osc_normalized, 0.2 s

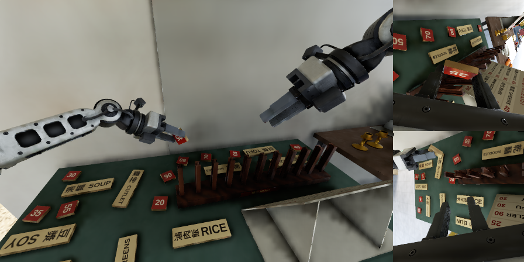R 390 -247 349, 33 54 -78, 21 -84 -49, 30. L 554 -43 225, 17 -82 -55, -56 -54 63, 49. Base. Camera 128 -19 499, 84 -18 -51, -21 -98 0

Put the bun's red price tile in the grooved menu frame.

[-0.070, 0.106, -0.088, 0.198, 0.115, -0.118, 0.45, -0.125, -0.039, 0.032, -0.154, 0.471, 0.148, 0.34, 0.000, 0.000, 0.000]
